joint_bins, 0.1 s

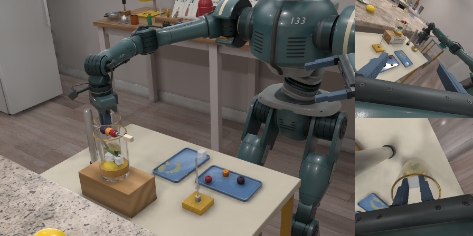R joints 81 42 -77 62 -99 93 40, 580 -347 95, 0 0 -100, -37 -93 0, 23. L joints 0 31 36 143 -79 80 1, 338 209 279, 53 -82 -20, -74 -57 37, 110. Torso joints 392. Base. Camera 1349 583 695, -69 -57 -44, -62 78 -6

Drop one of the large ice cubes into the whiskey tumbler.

126 127 127 126 127 125 127 76 128 128 128 128 128 128 128 255 128 128 128 128
